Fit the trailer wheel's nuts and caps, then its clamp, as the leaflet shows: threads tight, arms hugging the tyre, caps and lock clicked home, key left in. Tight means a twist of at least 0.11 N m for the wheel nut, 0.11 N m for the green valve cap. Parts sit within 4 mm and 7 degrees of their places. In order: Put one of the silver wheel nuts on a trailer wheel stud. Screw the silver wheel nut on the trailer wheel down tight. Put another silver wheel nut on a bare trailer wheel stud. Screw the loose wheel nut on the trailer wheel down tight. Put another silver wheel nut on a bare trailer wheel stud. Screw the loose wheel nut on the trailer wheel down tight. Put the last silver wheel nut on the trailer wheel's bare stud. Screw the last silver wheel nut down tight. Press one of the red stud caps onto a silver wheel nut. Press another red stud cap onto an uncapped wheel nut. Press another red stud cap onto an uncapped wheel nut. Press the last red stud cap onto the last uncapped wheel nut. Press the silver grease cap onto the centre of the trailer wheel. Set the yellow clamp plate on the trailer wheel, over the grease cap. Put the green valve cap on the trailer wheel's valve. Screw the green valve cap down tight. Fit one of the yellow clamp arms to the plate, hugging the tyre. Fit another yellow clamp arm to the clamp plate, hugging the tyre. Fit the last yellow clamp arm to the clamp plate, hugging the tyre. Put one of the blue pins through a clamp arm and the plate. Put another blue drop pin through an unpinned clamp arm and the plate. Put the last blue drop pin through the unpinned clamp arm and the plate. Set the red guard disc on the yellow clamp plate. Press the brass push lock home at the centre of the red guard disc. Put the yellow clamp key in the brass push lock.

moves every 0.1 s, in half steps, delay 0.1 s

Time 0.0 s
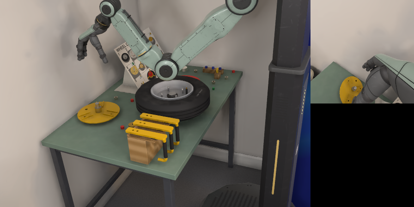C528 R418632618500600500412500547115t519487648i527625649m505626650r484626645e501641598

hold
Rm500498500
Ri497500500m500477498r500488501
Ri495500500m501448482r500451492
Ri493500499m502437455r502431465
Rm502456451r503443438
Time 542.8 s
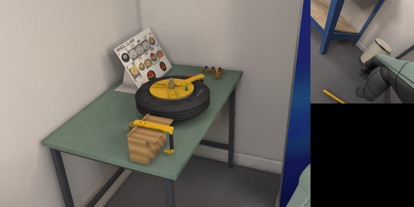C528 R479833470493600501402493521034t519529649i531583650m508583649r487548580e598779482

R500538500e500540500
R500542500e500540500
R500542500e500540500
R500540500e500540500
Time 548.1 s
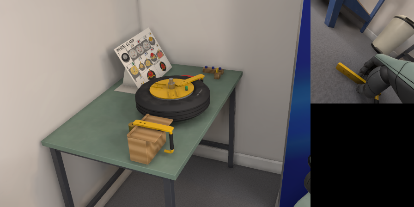C528 R478903471491600502403491521018t520537649i531574650m508575650r486548580e591814481

Rt500504500i500495500m500495500
Rt500504500i500495500m500495500
Rt500504500i500495500m500495500
Rt500499500i500495500m500495500
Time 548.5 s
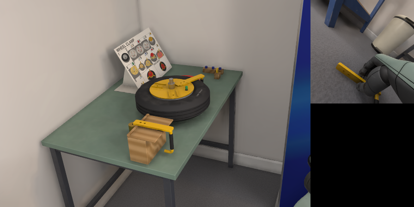C528 R478903471491600502403491521006t520542649i531568650m508568650r486548580e591814481

Ri500499500m500498500
Rt501516495i498493497m500494497r500500499
Rt503532488i497486494m499488493r500500496
Rt505541481i496480491m498482489
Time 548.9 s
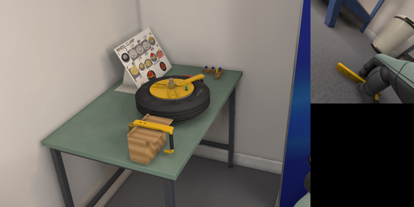C528 R478903471491600502403491521003t520544649i531566650m508566650r486548579e591814481

Rt505539481r500500496
Rt504539481i493480491m497481490r500500497
Rt503540480i491481491r500500497
Rm497481489r500501497
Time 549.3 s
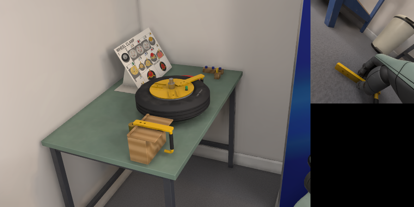C528 R478903471491600502403491521001t520545648i532565650m509566650r486548574e591814481

Rt508539481i499478490r500501497
hold
Ri496479490r500501497
hold
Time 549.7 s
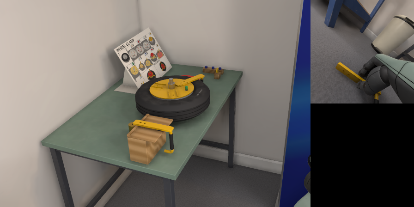C528 R478903471491600502403491521001t521545649i533565650m510565650r486549570e591814481

hold
Rr500502499
hold
R500496500
R500492500
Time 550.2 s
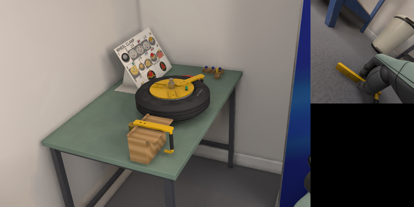C528 R478903471491600502403491521001t520545648i529565650m510565650r486552568e591814481

R498484501
R497478499
R497472499
R500466500
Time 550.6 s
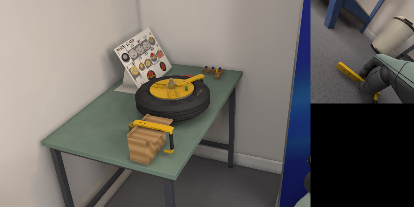C528 R478900471491600502403490521001t520544649i529565650m510565649r486552568e592814482

R500458500i497480491
R500456500
R497470499
R500488500
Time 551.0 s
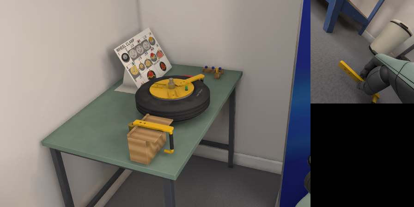C528 R477892471490599502403490521001t520544649i526565650m510564649r486552568e596816482

hold
Rt504541480
R500496500
R502486499503502503500
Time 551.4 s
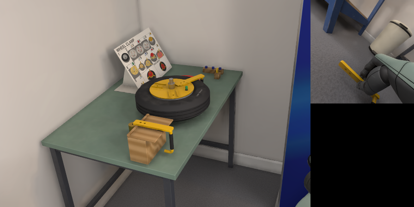C528 R478891471490600502403490521001t520544649i526565650m510564649r486552568e596816482

R503474497508504508500
R507458495509506511500
R507446495511508515500
R510436493513510521500
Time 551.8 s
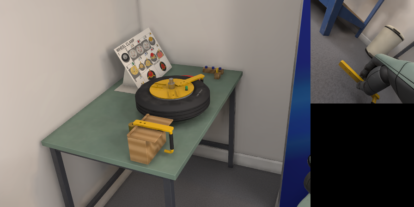C528 R479883471481598508405480524001t520544649i526565650m510564649r486552568e602818481

R509426492515510524500t503541480
R509416492517512523500
R509410492517512525500
R509408492518512527500
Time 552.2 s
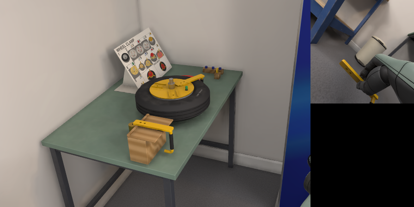C528 R480868470466592520412462528001t520544649i526565650m510563649r486552568e608820481

R510410493517512525500
R510408493517512525500t502542479
R511410495517514525500
R508410494518514527500
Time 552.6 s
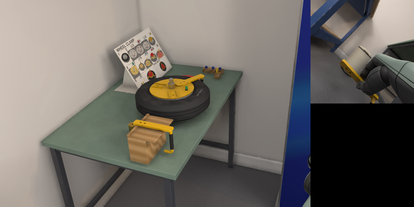C528 R482848469451580534425441530001t520544649i526565650m510563649r486552568e613821480

R507410495518512527500
R507410497517512525500
R508410499517512525500
R508412499518512527500t501542479m497484491
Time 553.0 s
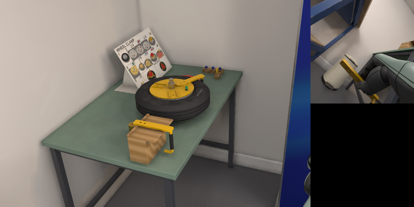C528 R483827469439563548442423528001t520544649i526565650m510563648r486552568e613820478

R508412499518514527500
R508412499517514525500t501541479i500478490m499487493
R507410501517512525500t500542479m503494497
R506412504518512527500t497542479i498481492
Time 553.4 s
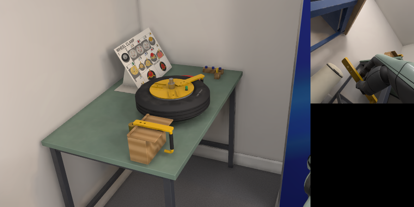C528 R485805470433540563464409521001t524543649i535564650m506562648r486552568e610819475

R506412504518512527500i494492496m501489494
R507412506518512527500i495493497m499483491
R508414508518512527500t500541479i496487494
R507414510518512527500t500539480i495482492m501485492
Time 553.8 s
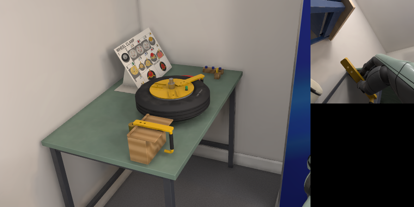C528 R486784471433517573486402511001t519545648i532568651m502563649r486552568e606818472

R507414512515512526500i495480492m505491496
R507410512512510519500t500539480m504489494
R507412512509506511500i496480492m501485492
R507426512
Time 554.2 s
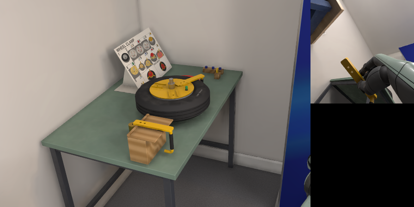C528 R488767474437502578500400503001t519546648i532567651m507566650r486552568e602816471

R507444510i495483493m498482490
R504470505501500502500t501539480i495484493m496481489
R503490501m495480488
hold
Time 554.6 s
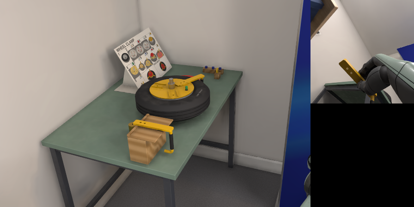C528 R489758475438500578502400502001t518545648i534566650m512565650r486552568e600816471

hold
R500484500t503539480i494485494m496481489
R500466500
R503448501
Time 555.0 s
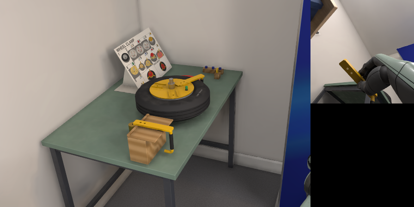C528 R489755476438500578502400502001t518545648i532566650m510565650r486552568e599816471

R503434501t504539480i495482492
R503416503
R507406506503498501500
R510400509
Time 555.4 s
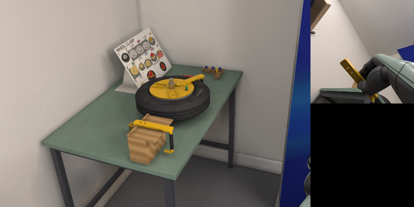C528 R490737476437500578502400502001t518545648i531567650m510565650r486552568e594813468

R512402512
R513402516502500504500
R516404522
R518406527t505539480i496481491
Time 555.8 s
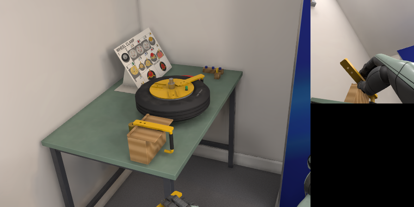C528 R492719479437499578504400502001t518545648i531567650m510565650r486552568e587809465

R520408531503498501500
R522410536
R524412542
R525416548
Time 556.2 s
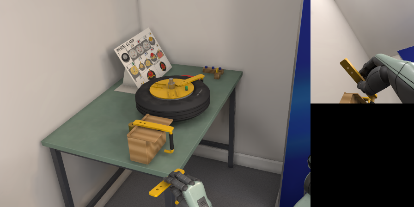C528 R496699487437499578504400501001t518545648i532566650m510565650r486552568e578803464

R525420553503498503500
R525424559t506540480i495482492
R525428563
R525434570501500502500
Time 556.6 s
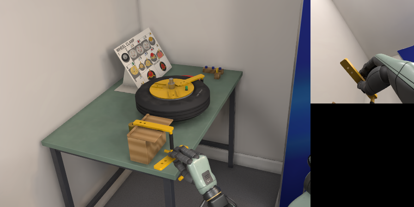C528 R502682499436497577505400500001t518545648i530567650m510565650r486552568e568796466

R525440574t507539480i497479491
R525446579
R525452583501500502500t506540480i495481492
R522458586i493487494
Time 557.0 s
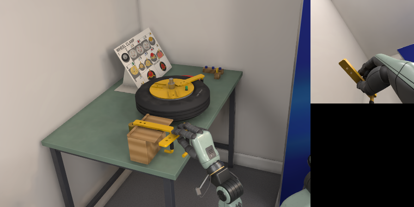C528 R507669516436497577505400500001t520544648i535564650m510565650r486552568e557788474

R521464589503498501500
R520472592i496481492
R517478595501500502500i495479491m497483490
R512486595
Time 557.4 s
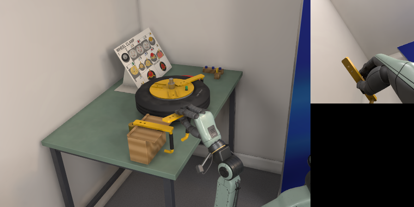C528 R511662539436496577506400500001t520545648i532567650m509564649r486552568e551781498

R509496596m498484491
R504506596i497477490m499486492
R500516596m501489494
R493528590i495480492m501490495
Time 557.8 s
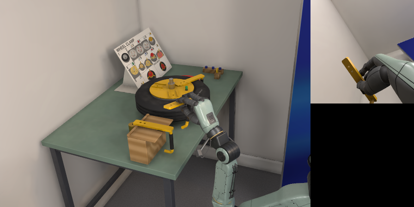C528 R512663560436496576507400500001t521544649i536564650m508565650r486552568e556782517

R489538585t504541479i492488495m499484491
R486546569
R483550553t505540480i495481492
R483548538i494478490
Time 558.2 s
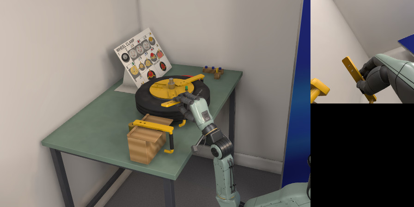C528 R509672574436496576507400500001t522546648i532569651m508564649r486552568e564787524

R485544526
R490534517
R493524509i497476490
R497512503
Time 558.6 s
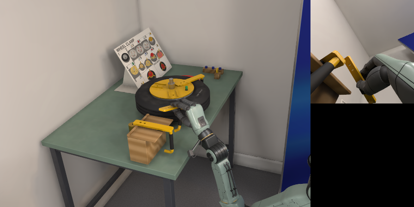C528 R506681580436495577507400500001t522545648i530568651m508563649r486552568e571794524

Rt501540480i494480491m498486492
Rt500542479i491491496m498484491
Rt502542479i493489495
Ri494481492m498486492
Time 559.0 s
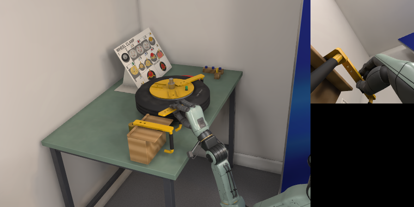C528 R506682580436495577507400500001t523545649i532568651m510563649r486552568e572795523

Rt500540480i494478491m495484491
hold
R502496499i495478490m497486492
Rm495484491
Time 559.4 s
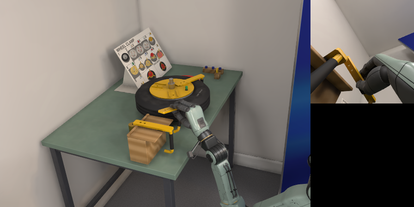C528 R506682580436496577507400500001t523545649i531567651m511563649r486552568e572795523

Rm496485492
Ri497477490m498487494
Rm499489494
R500500500502500499500t500540479i495481491m502492496
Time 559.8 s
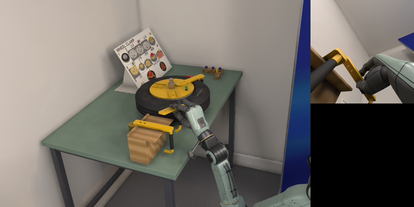C528 R506682580436496577507400500001t523544649i536565650m505563650r486552568e572795524

R499502503505500496500t500542479i492490496m501487493
R500506504506500493500t501541479i492489495m500485492
R500508504507498491500i493483493
R501508506507498491500t500538481i494479491
